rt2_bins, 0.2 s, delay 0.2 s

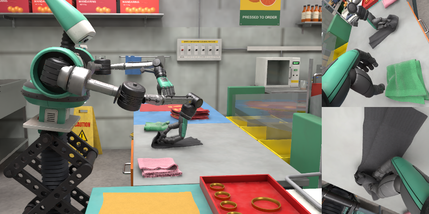R 469 -22 839, -91 5 -40, 40 -4 -92, 3, tips 17 35 125, 21 53 126, 7 52 126, -12 47 121, -27 49 109. L 492 315 955, -1 0 -100, -34 94 0, 47, tips 15 -16 124, 21 -78 125, 4 -78 126, -13 -78 122, -28 -80 109. Base. Camera 349 -1511 1240, 7 98 -17, 100 -7 0

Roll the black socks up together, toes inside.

0 128 128 128 128 129 128 255 128 128 128 128 128 128 128 128 128 128 128 128 128 128 128 128 128 128 128 128 128 129 128 128 128 128 128 128 128 128 128 128 128 128 128 128 128 128 128 128
